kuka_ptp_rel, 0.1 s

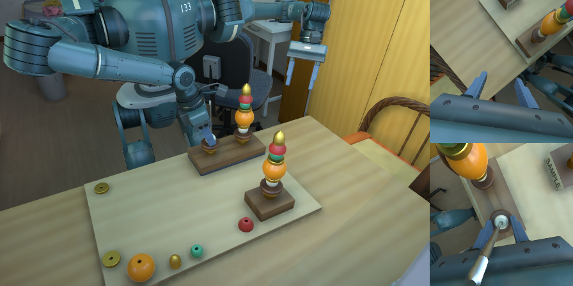R joints 105 20 -114 121 -96 48 23, 337 28 890, 7 34 -94, 98 -19 0, 38. L joints 117 110 -107 133 -80 80 -25, 306 357 969, 27 -32 -91, -77 -64 0, 60. Torso joints 361. Base. Camera 958 -255 1404, -71 34 -62, 44 90 0

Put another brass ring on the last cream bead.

R: PTP_REL {A1 1.06, A2 1.60, A3 0.63, A4 1.17, A5 1.43, A6 0.67, A7 -0.97}
